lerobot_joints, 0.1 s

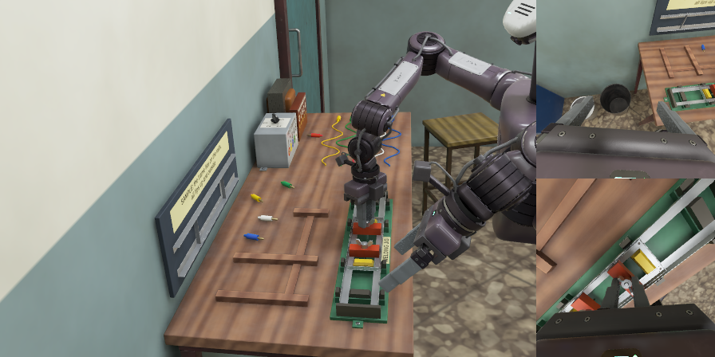R joints 110 25 -113 107 -71 13 19, 438 -80 64, 0 0 -100, -47 -88 0, 21. L joints 100 140 -43 144 -83 30 -78, 266 438 302, 68 5 -73, -1 -100 -8, 110. Torso joints 693. Base. Camera 120 1236 854, 36 -82 -44, -93 -36 -9
{"right_j1.pos": 110.0, "right_j2.pos": 25.3, "right_j3.pos": -113.0, "right_j4.pos": 107.3, "right_j5.pos": -71.3, "right_j6.pos": 13.0, "right_j7.pos": 18.7, "right_grip.pos": 19, "left_j1.pos": 99.9, "left_j2.pos": 139.9, "left_j3.pos": -43.5, "left_j4.pos": 143.5, "left_j5.pos": -83.0, "left_j6.pos": 29.9, "left_j7.pos": -77.5, "left_grip.pos": 100, "t1.pos": 692.9, "forward.pos": 0.0, "left.pos": 0.0, "turn_left.pos": 0.0}

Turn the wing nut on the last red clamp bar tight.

{"right_j1.pos": 110.1, "right_j2.pos": 25.5, "right_j3.pos": -113.0, "right_j4.pos": 107.5, "right_j5.pos": -70.8, "right_j6.pos": 13.0, "right_j7.pos": 41.8, "right_grip.pos": 18, "left_j1.pos": 100.0, "left_j2.pos": 139.9, "left_j3.pos": -43.7, "left_j4.pos": 143.5, "left_j5.pos": -83.0, "left_j6.pos": 29.8, "left_j7.pos": -77.7, "left_grip.pos": 100, "t1.pos": 693.1, "forward.pos": -0.2, "left.pos": 0.1, "turn_left.pos": 0.0}
